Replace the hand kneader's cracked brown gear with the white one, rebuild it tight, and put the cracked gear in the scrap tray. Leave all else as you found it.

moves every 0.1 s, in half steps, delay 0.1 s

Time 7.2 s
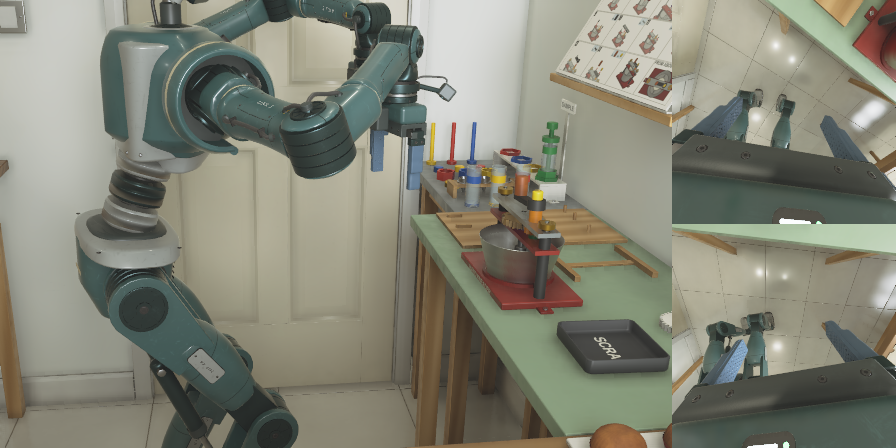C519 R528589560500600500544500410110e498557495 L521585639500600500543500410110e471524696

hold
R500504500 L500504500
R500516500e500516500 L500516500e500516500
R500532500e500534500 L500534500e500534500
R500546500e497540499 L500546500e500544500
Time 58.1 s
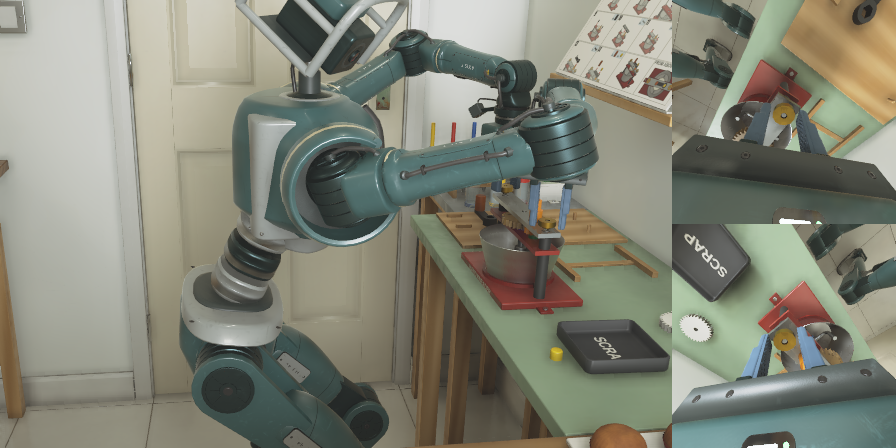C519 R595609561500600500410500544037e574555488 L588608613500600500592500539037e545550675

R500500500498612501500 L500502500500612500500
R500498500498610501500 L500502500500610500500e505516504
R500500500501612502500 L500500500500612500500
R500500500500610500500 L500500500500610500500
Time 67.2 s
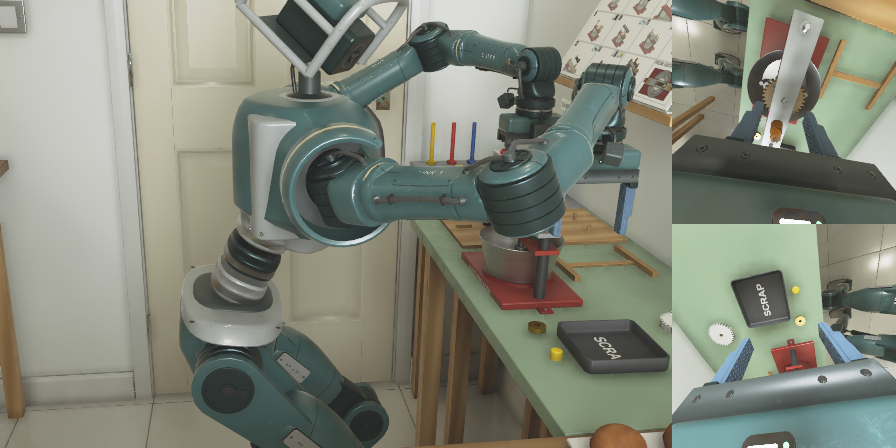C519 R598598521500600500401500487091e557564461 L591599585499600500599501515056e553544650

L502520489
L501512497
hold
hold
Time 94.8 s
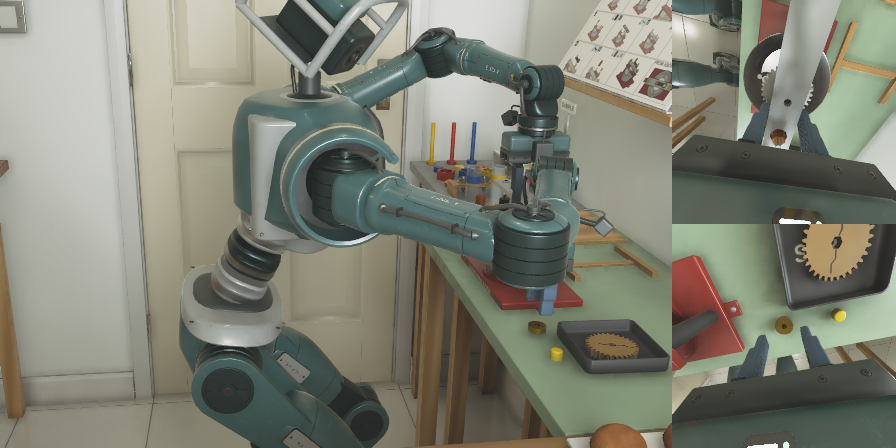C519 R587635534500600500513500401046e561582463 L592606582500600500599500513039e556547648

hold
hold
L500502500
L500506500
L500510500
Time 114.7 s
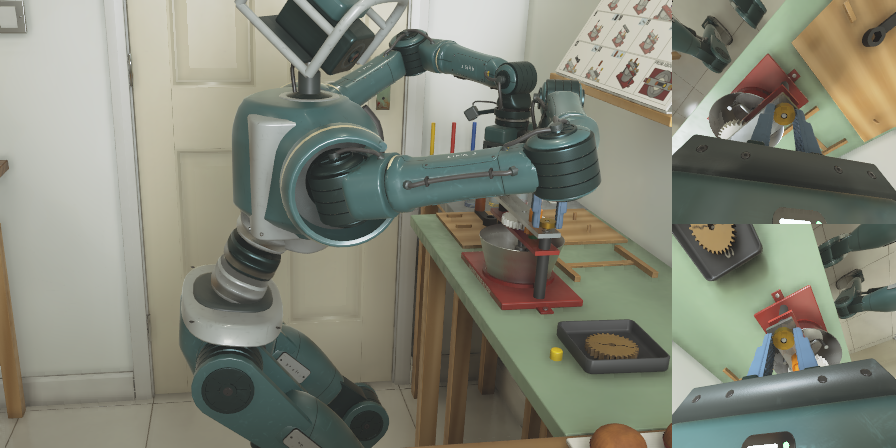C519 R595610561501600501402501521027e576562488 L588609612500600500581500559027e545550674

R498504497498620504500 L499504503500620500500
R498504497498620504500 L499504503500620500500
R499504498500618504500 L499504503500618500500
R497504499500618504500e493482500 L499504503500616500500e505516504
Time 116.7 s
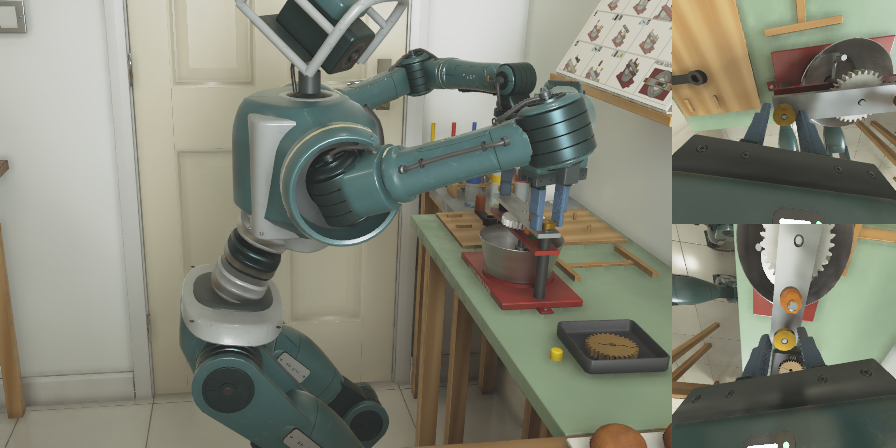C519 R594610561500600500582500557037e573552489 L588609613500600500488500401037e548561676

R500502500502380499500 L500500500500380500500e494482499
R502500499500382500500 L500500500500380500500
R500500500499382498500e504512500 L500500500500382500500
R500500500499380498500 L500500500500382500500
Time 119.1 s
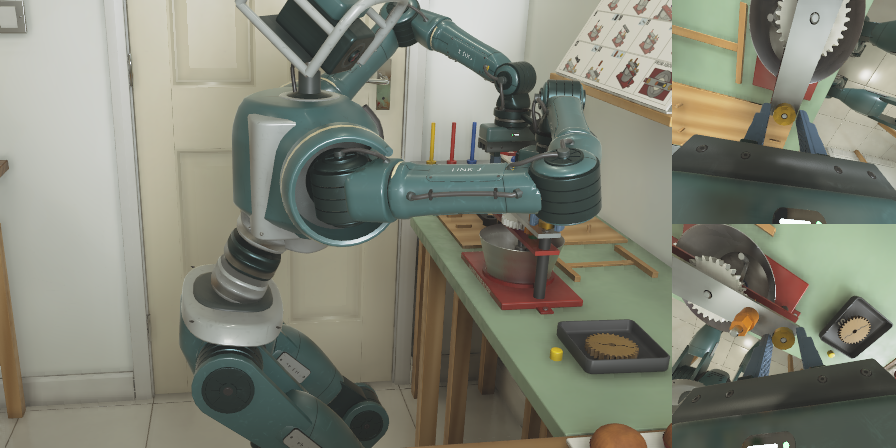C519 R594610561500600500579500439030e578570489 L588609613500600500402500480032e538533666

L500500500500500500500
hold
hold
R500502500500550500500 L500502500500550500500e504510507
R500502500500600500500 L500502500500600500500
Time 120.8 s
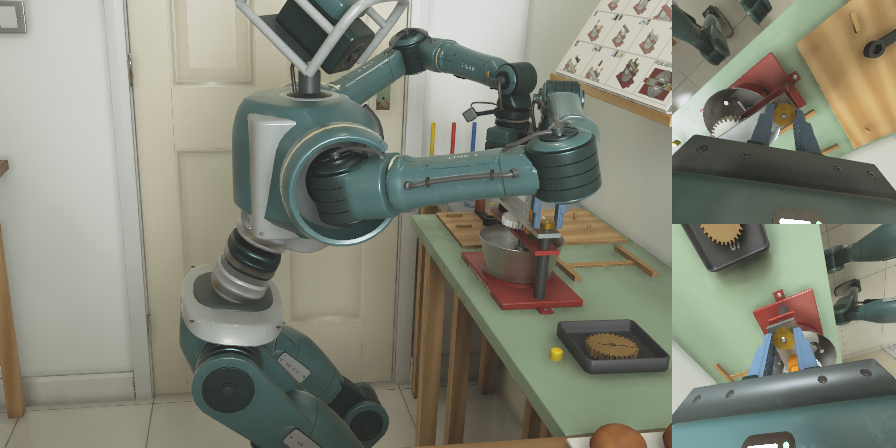C519 R595610562501600501401501511027e576563488 L588609613500600500574500568027e545550674

R498504497499620503500 L499504503500618500500e504520507
R498504497499618503500 L499504503500618500500
R498504497500618504500e494480502 L499504503500620500500
R496504498500618504500 L499504503500620500500
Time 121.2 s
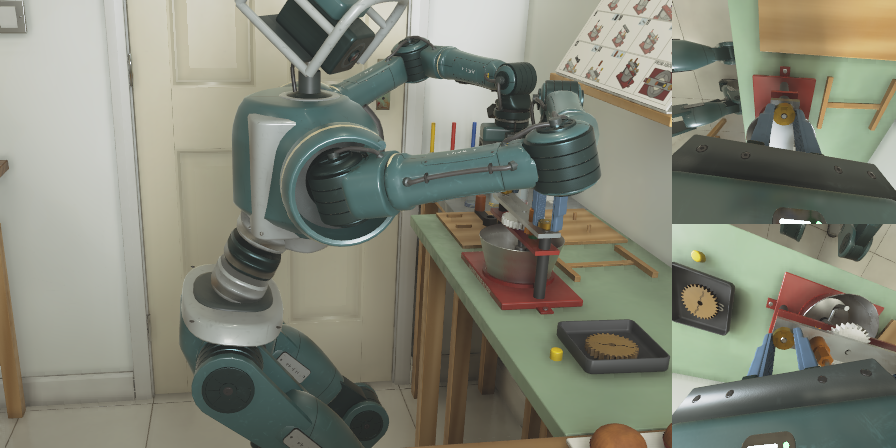C519 R595610561502600500446501584027e575560488 L588609613500600500599500485027e546554675

R497502499500620504500 L499504503500618500500e503518505
R497502499500620504500 L501504502500620500500
R497502499500618504500 L501504502500620500500
R496502500501620502500 L501504502500620500500e504516502
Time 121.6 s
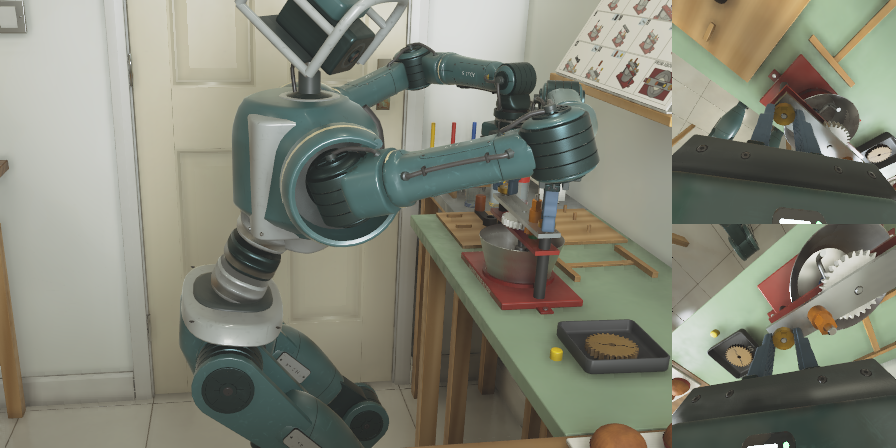C519 R595610561501600500532500595027e574556488 L587609613500600500550500414027e547558676

R497502502501620502500 L501504502500618500500
R497502502501612502500 L501504502500612500500
R497502502501582502500e493480504 L501504502500584500500
R498502501501548502510 L501504502500550500510
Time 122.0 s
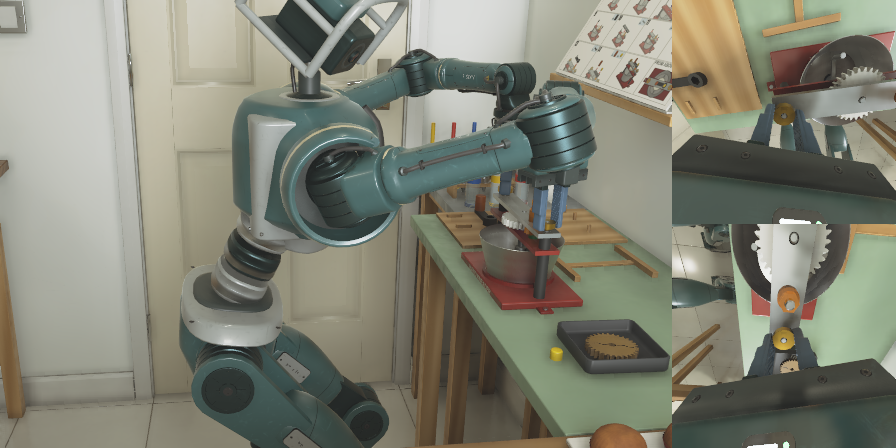C519 R595610561501600500593499536027e573552489 L587609613500600500466500406027e548562677

R498502501501522502500 L501504502500522500500
R499502503
hold
R500500500500490500500 L499500498500490500500
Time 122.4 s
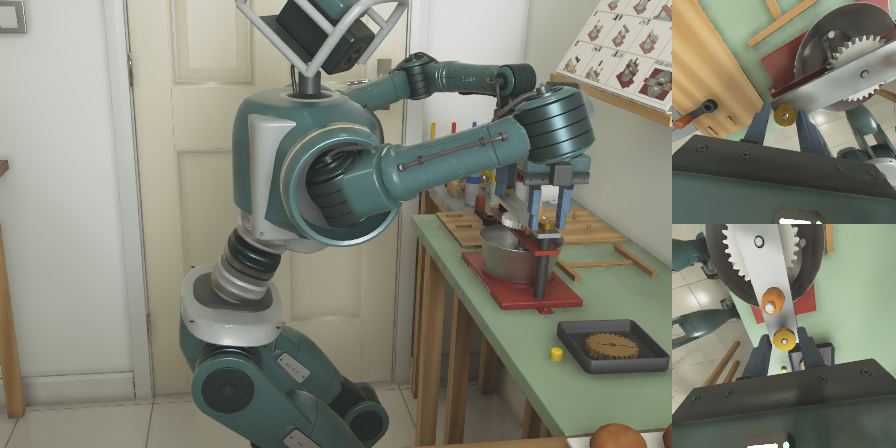C519 R594610561500600500599500513037e572550489 L588610613500600500445500417037e548563677

R500498500500450500500 L500498500500450500500
R500498500500406500500 L500498500500406500500e496482498
R500500500500384500500 L500498500500384500500
R500500500502382499500 L500500500500382500500
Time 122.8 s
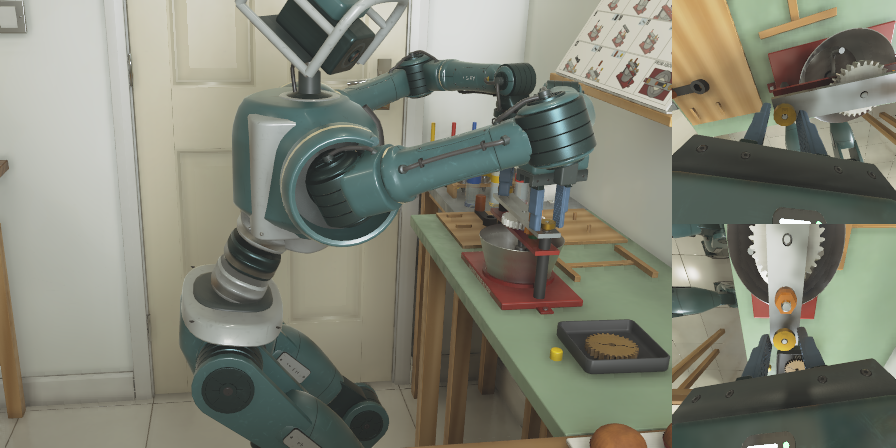C519 R594610561500600500588500548037e573552489 L588609613500600500478500402037e548562677

R502500499502382499500 L500500500500382500500e494482499
R501500497499380498500 L500500500500380500500
R500500500499382498500 L500500500500382500500
R500500500500382500500e504512500 L500500500500382500500e493480497
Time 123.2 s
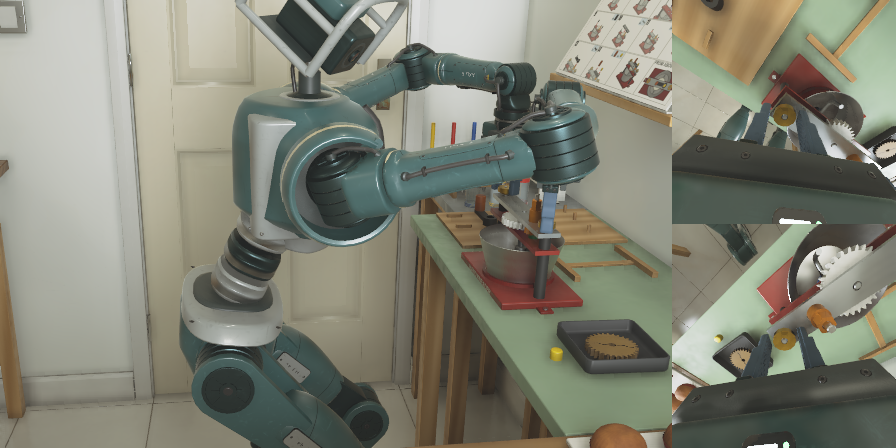C519 R595610561500600500517500599037e574557488 L587609613500600500563500422037e547558676

R500500500502382499500 L502500499500380500500
R500500500502380499500 L500498500500380500500
R500502500500382500500 L500500500500382500500e493480497
R500502500499380498500 L500500500500380500500
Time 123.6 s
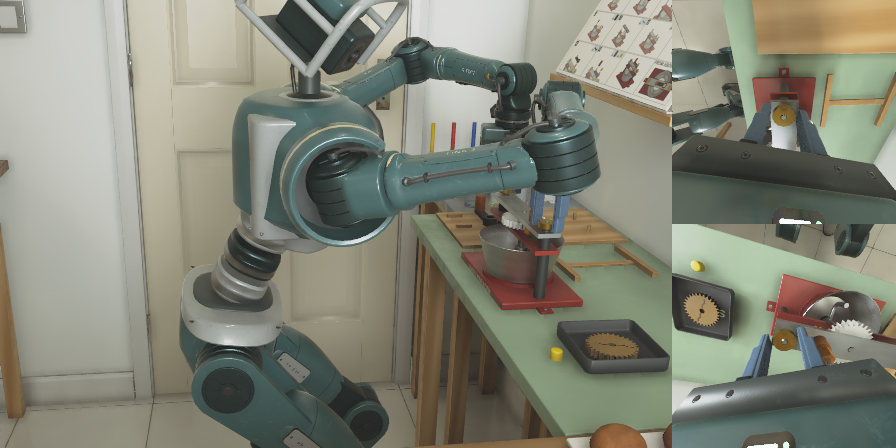C519 R594610561500600500434500575037e575561488 L588609613500600500600500500037e546554676

R500500500501382497500 L500500500500382500500
R500500500502382499500e502510499 L500500500500382500500e491476494
R500500500500380500500 L500500500500380500500
R500500500500380500500 L499500498500382500500
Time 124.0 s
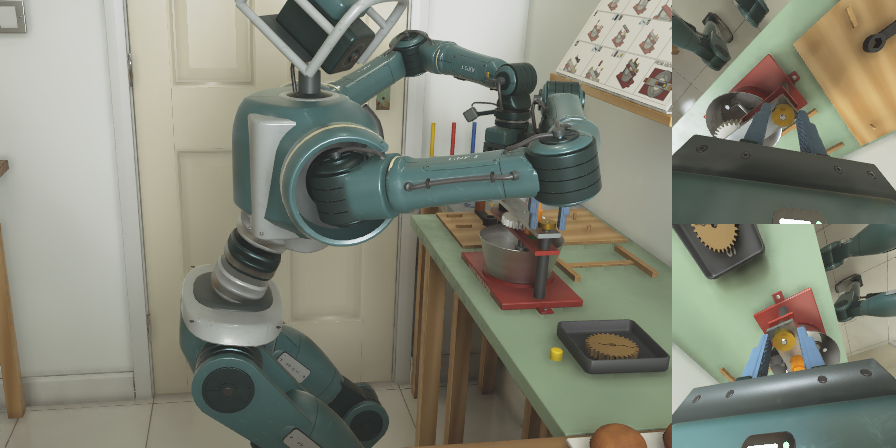C519 R594610561500600500400500495037e576564488 L588609613500600500562500578037e544549674

R500500500500382500500 L500500500500382500500e491474489
R500500500501382497500 L500500500500380500500
R500500500501380497500e502510499 L500498500500380500500
R500500500500380500500 L500500500501380502500
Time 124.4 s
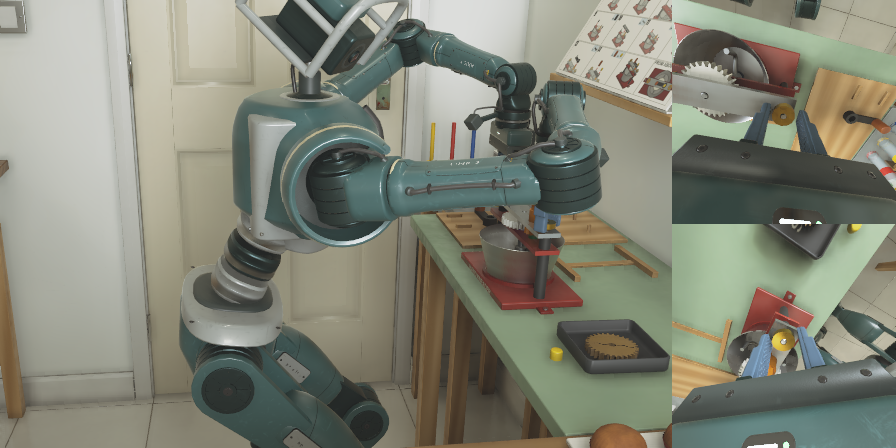C519 R594610561500600500441500419037e577567488 L588609613500600500478501598037e542544672

R500500500500380500500 L500500500501382502500
R500502500500380500500 L500500500500382500500e488468481
R500500500499380498500 L500500500500380500500
R500500500499386498500e501502502 L500500500500386500500
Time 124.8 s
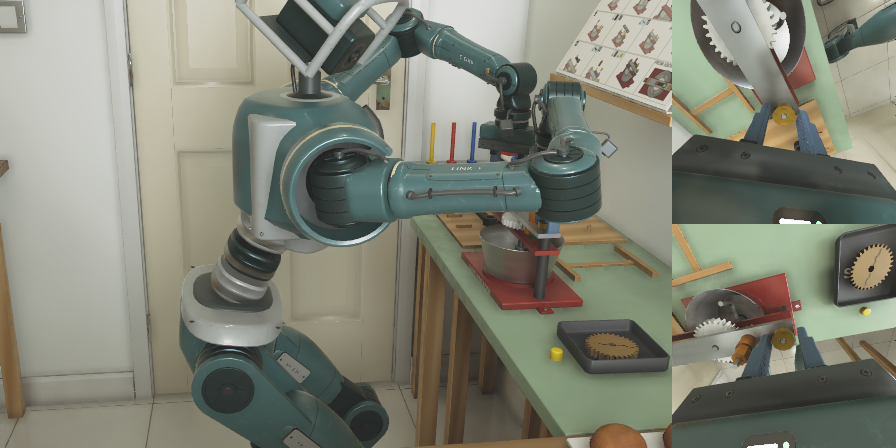C519 R594610561500600500526500403037e578570489 L588609613500600500410500544037e540538669

R500500500500418500500 L500500500500416500500
R500500500500452500463 L500498500500450500463
R500500500500478500500 L500500500500480500500
R500500500
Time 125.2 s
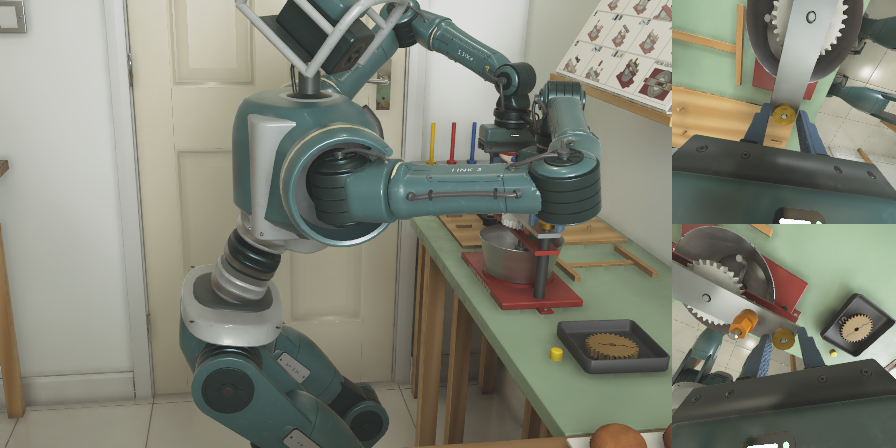C519 R594610561500600500578500437034e578570489 L588609613500600500402500482034e538533666

L500500500500500500500
hold
hold
R500500500500550500500 L500502500500550500500
R500502500500600500500 L500502500500600500500
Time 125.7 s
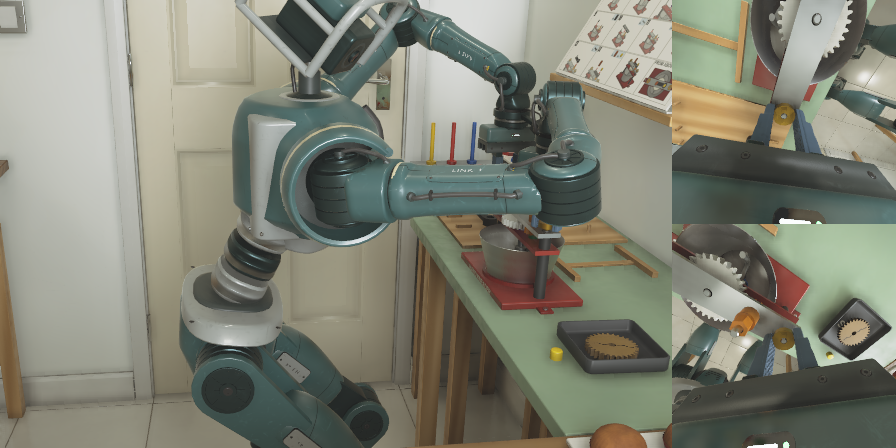C519 R594610561500600500580500440027e578571489 L588609613500600500402500480027e538533666

R502502499500618500500 L500504500500618500500
R502502499500618500500 L500504500500618500500
R502502499501620502500e496486498 L500504500500620500500e511526514
R502502499501618502500 L500504500500620500500
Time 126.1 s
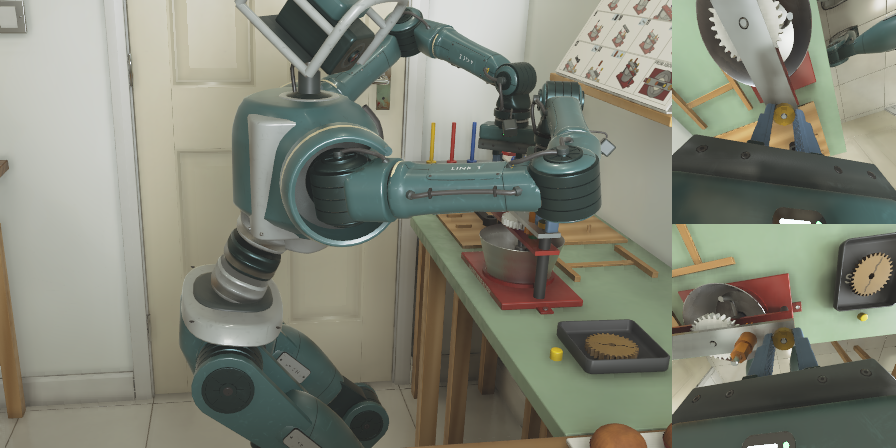C519 R594610561500600500511500401027e578569489 L588609613500600500418500557027e541539670

R501502497501620502500 L500504500500622500500
R501502497499620503500 L498504501500620500500
R501502497499620503500 L498504501500618500500
R501502497499620503500e496484498 L498504501500620500500e506524510
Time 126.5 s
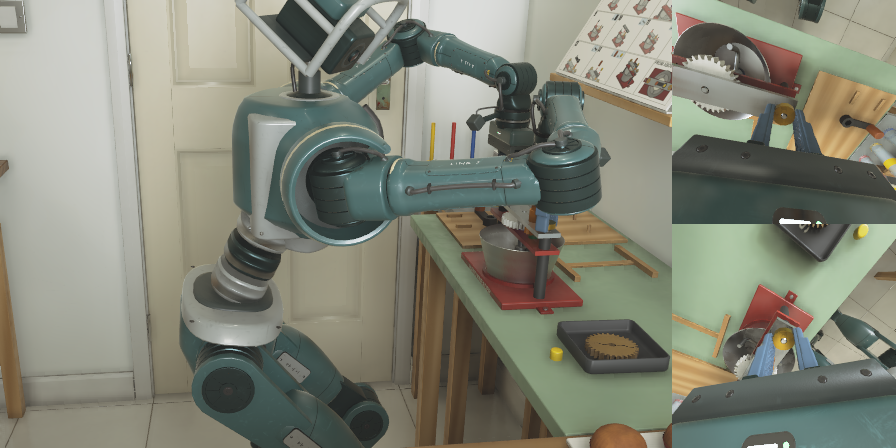C519 R594610561500600500430500429027e577567488 L588609613500600500492500600027e543545673

R501502497498618501500 L498504501500620500500
R501502497498620501500 L498504501500620500500
R501502497499620503500 L499504503500620500500e506520506
R498502497499618503500 L499504503500618500500
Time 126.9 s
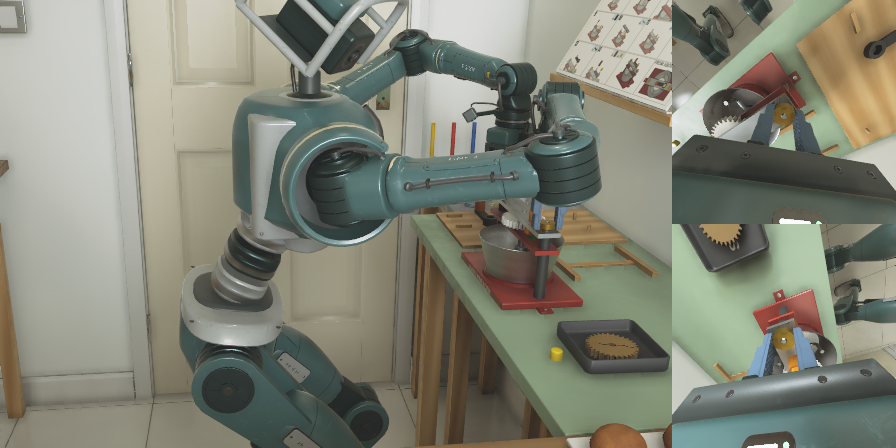C519 R595610562501600500401501511027e576563488 L588609613500600500574500568027e545550674

R498502497499618503500e494482499 L499504503500620500500
R498502497499618503500 L499504503500620500500
R499502498500620504500 L499504503500620500500
R497502499500620504500 L499504503500620500500e503518505
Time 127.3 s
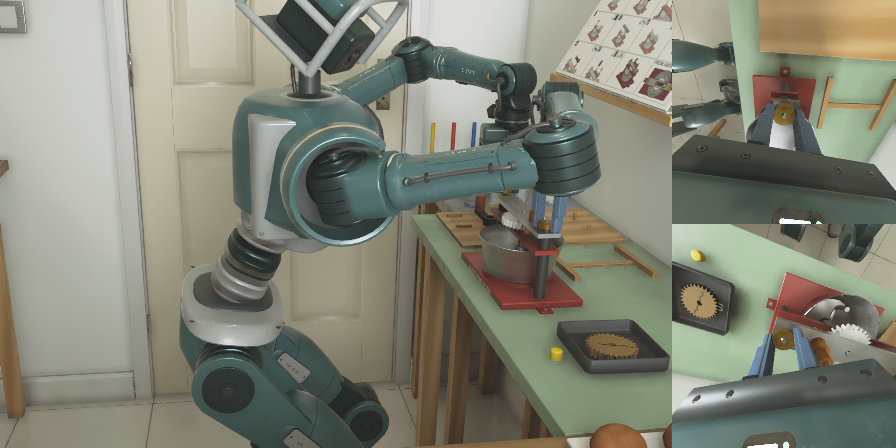C519 R595610561501600500446501584027e575560488 L588609613500600500599500485027e546555675

R497502499500618504500 L499504503498618501500
R497502499501620502500e493480500 L501504502498620501500
R497502499501620502500 L501504502500620500500
R497502499501620502500 L501504502500620500500
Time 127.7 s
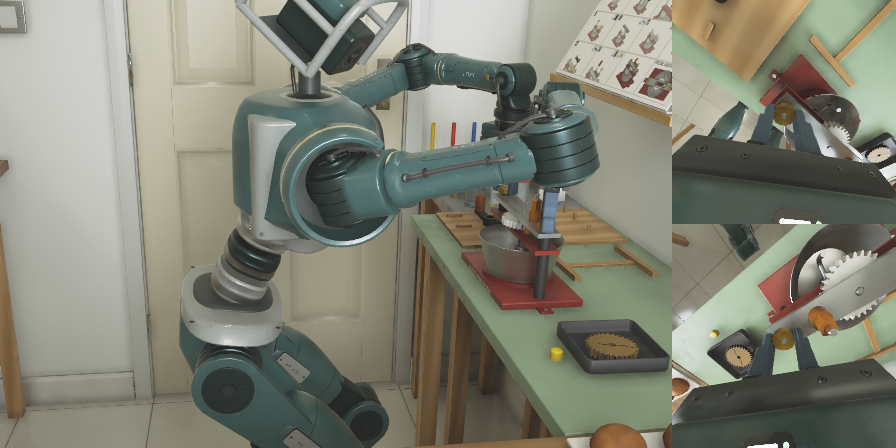C519 R595610561501600500532500595027e574557488 L587609613500600500551500414027e547559676

R498502501501618502500 L501504502500618500500e502514503
R498502501501612502500 L501504502500614500500
R498502501501582502500 L501504502500584500500
R498502501501548502500e496488500 L501504502500550500500
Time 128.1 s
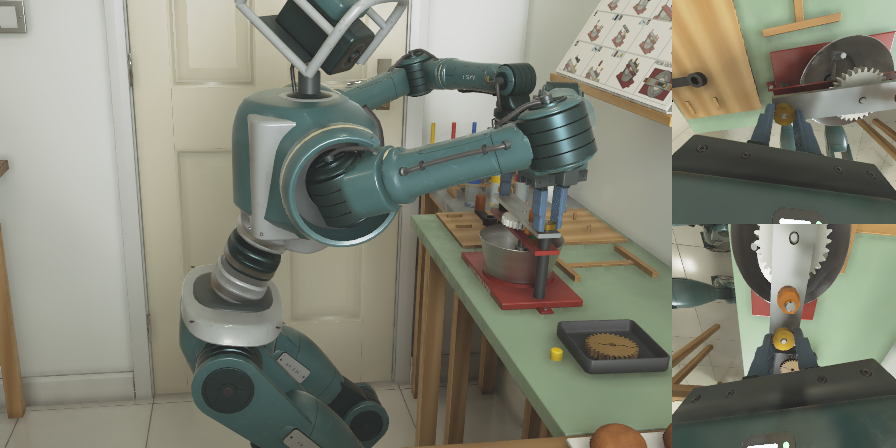C519 R595610561501600499594499535027e573553489 L587609613500600500465500406027e548562677

R498502501501522502500 L501504502500522500500
L501504502500506500500
hold
hold
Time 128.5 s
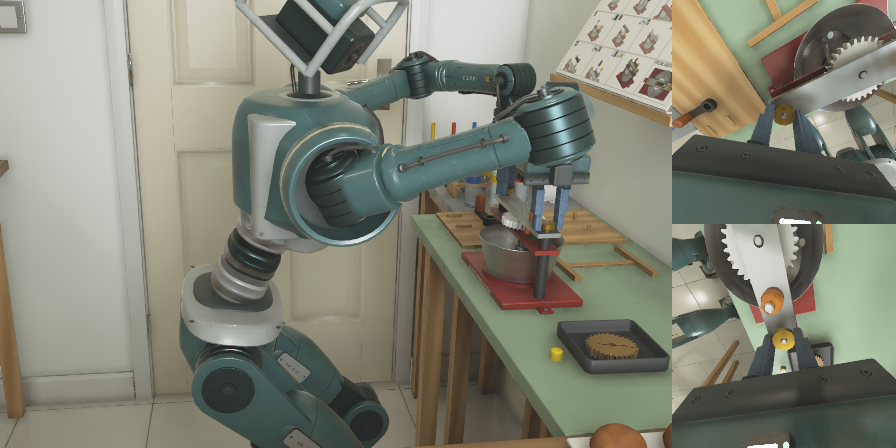C519 R595611561501600499599499514027e572551489 L587609613500600500445500416027e548563677

R498502501501500502510 L501504502500500500510
hold
hold
hold
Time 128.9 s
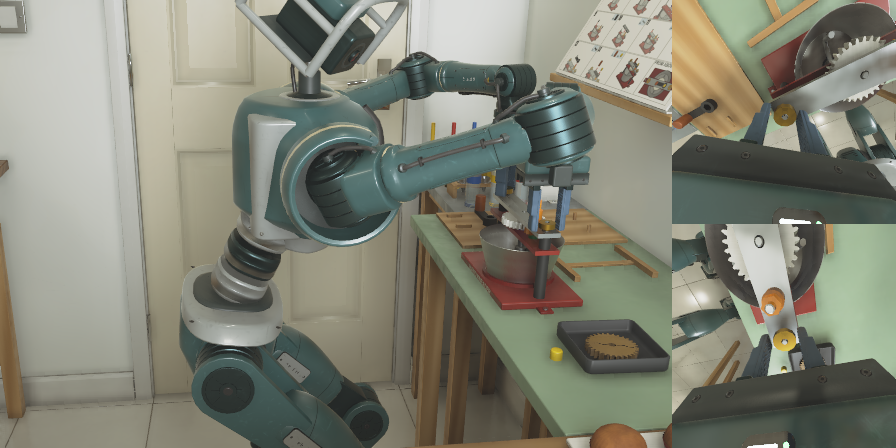C519 R594611561500600499599500513037e572551489 L588610613500600500445500416037e548563677

R500498500501474502500 L499500498500474500500
R500498500500430500500 L500498500500430500500
R502498499502398499500 L500498500500398500500e494482499
R500498500502388499500 L500498500500390500500
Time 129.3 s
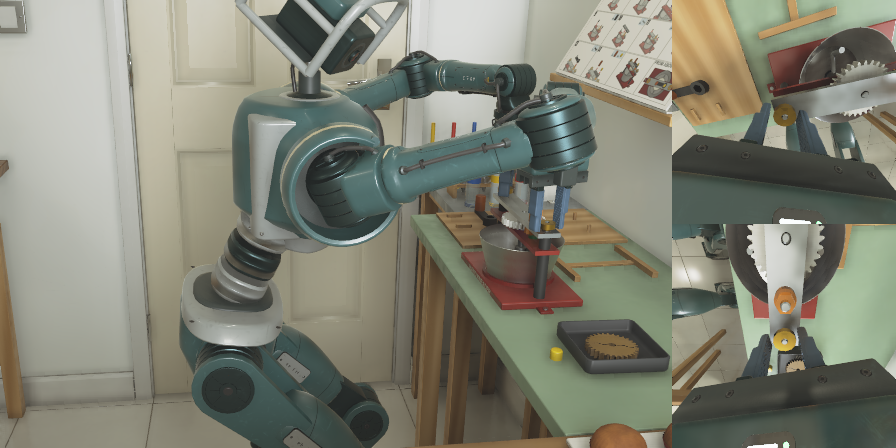C519 R594610561500600500589500546037e573553489 L588610613500600500477500403037e548563677

R500500500501388497500 L499498498500390500500
R500500500499388498500e504510500 L500500500500388500500
R500500500499388498500 L500500500500386500500
R500500500500388500500 L500500500500386500500e493480500
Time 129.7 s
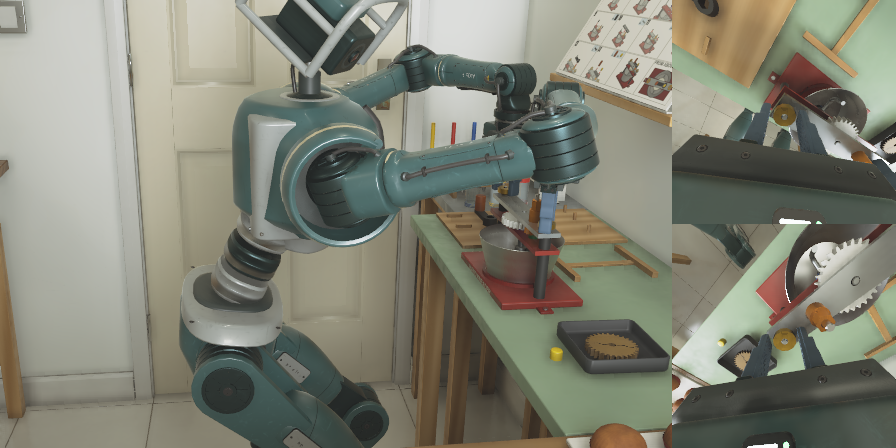C519 R594610561500600500525500597037e574557488 L588610613500600500557500418037e547559676

R502502499500388500500 L500500500500388500500
R502500499502386499500 L500500500500388500500
R500500500502386499500 L500500500500388500500
R500500500501388497500e503510501 L502500499500388500500e492478495
